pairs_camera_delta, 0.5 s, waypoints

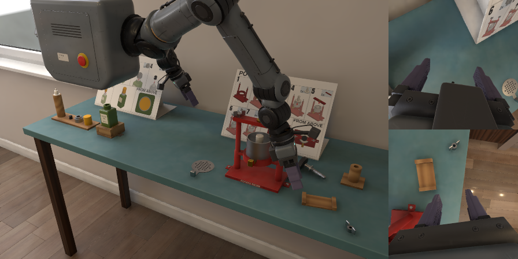R 295 145 952, 36 91 22, -26 32 -91, 50. L -14 -132 1462, 48 76 45, 31 33 -89, 94. Base. Camera 1549, -2 -89 -45

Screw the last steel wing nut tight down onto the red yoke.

R: position x=+109 y=+68 z=-30 rotation rx=+2.7 ry=-32.6 rz=+4.5 | L: position x=+0 y=+0 z=+0 | base forward=+0 left=+0 turn_left=+0.0
